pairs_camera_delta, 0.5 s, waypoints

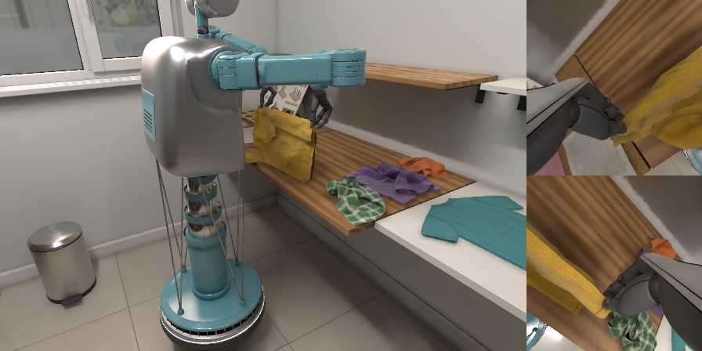R 190 -184 1208, -33 92 19, 80 17 58, 0, tips 15 38 125, 21 50 125, 7 49 125. L 1 -317 1511, -33 92 20, -80 -17 -57, 0, tips 15 -38 125, 21 -52 126, 5 -54 126. Base. Camera 1328, -2 -91 -41

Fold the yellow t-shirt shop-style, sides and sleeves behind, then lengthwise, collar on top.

R: position x=+40 y=+23 z=+34 rotation rx=+1.3 ry=+0.9 rz=-2.2 grip=+1 thumb thumb_x=+6 thumb_y=+39 thumb_z=-21 index index_x=-3 index_y=-27 index_z=-15 middle middle_x=-1 middle_y=-11 middle_z=-6 | L: position x=+39 y=+23 z=+34 rotation rx=+1.2 ry=+0.8 rz=-2.0 thumb thumb_x=+5 thumb_y=-40 thumb_z=-22 index index_x=-4 index_y=+28 index_z=-15 middle middle_x=+0 middle_y=+14 middle_z=-8
